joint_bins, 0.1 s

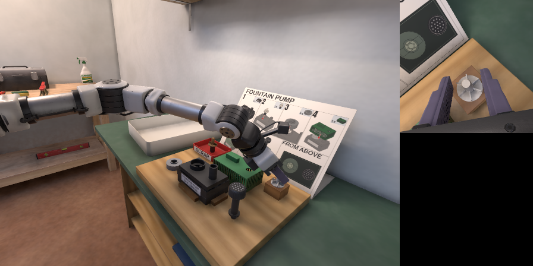R joints -8 95 95 72 115 53 -47, 925 -370 947, 62 -33 -72, -48 -88 -1, 36. Torso joints 617. Base. Camera 464 -595 1259, 56 73 -39, 81 -59 4

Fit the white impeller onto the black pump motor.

128 128 128 128 128 128 128 1 128 128 128 128
